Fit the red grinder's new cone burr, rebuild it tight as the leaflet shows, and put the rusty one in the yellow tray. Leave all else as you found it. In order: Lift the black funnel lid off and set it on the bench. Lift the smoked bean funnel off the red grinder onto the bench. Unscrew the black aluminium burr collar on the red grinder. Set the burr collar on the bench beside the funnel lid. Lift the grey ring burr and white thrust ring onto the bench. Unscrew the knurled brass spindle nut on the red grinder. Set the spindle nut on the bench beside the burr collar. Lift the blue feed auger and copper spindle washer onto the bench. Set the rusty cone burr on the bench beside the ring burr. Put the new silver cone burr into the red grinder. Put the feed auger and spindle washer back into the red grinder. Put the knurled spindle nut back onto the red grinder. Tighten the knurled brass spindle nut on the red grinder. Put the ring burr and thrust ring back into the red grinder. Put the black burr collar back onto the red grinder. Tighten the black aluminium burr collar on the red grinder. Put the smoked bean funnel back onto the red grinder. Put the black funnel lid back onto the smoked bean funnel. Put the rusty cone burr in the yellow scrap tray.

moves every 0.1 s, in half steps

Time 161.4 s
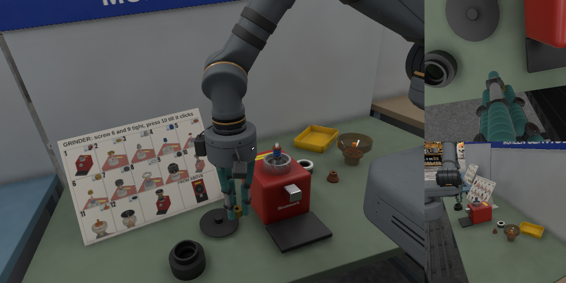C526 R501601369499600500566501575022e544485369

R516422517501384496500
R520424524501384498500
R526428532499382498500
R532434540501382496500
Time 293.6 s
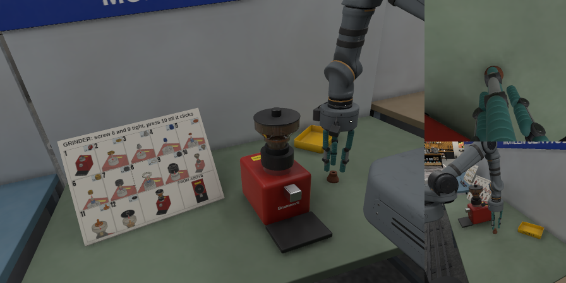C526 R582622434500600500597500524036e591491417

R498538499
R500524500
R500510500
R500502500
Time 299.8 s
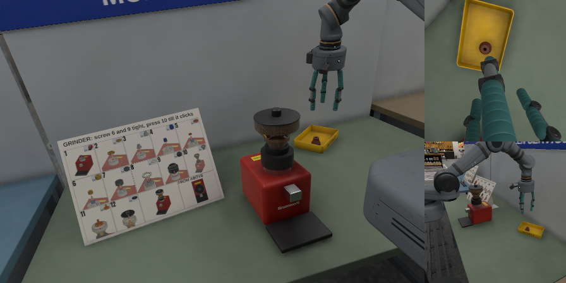C526 R589588484499599510597498524070e601489424

hold
hold
hold
hold
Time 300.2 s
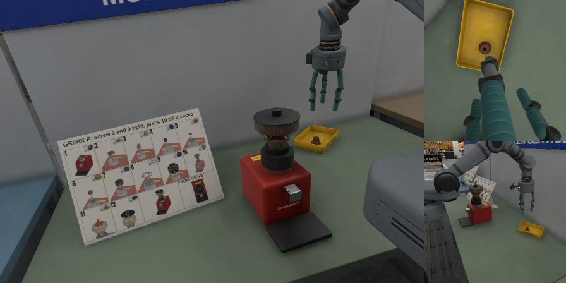C526 R589588484500600510597498524070e601489424

hold
hold
hold
hold
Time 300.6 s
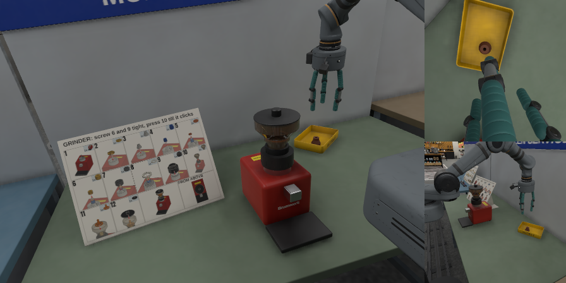C526 R589588484500600510597498524070e601489424

done
